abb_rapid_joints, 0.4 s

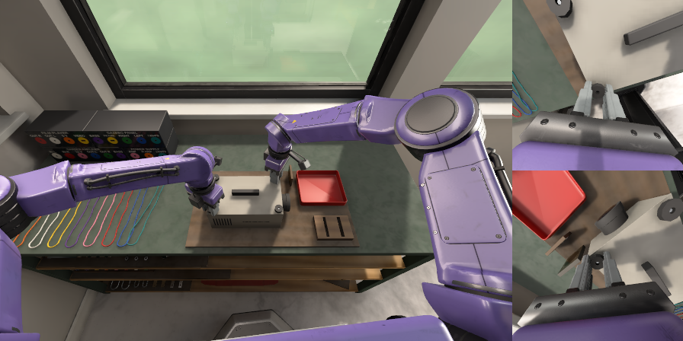R joints 112 14 39 79 109 63 151, 566 -123 127, 0 0 -100, -82 57 0, 24. L joints 92 35 72 104 -67 -88 -121, 464 100 128, 0 0 -100, -59 -81 0, 23. Torso joints 818. Base. Head -6 52. Camera 125 -8 728, 62 -6 -78, -10 -100 0
T_ROB_R: MoveAbsJ [111.6,13.9,39.1,79.2,108.6,63.4,151.2], vmax, fine, tool0;
T_ROB_R: g_MoveTo 23.8;
T_ROB_L: MoveAbsJ [91.8,35.1,72.4,104.2,-67.0,-87.5,-121.5], vmax, fine, tool0;
T_ROB_L: g_MoveTo 23.4;
Set_torso [818.5];
Set_base [0.0,0.0,0.0];
Set_head [-5.7,51.5];

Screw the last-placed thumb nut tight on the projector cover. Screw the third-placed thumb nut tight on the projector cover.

T_ROB_R: MoveAbsJ [111.8,13.9,39.0,79.2,108.9,63.4,154.1], vmax, fine, tool0;
T_ROB_R: g_MoveTo 38.8;
T_ROB_L: MoveAbsJ [91.7,35.1,72.5,104.1,-67.0,-87.7,-124.4], vmax, fine, tool0;
T_ROB_L: g_MoveTo 34.4;
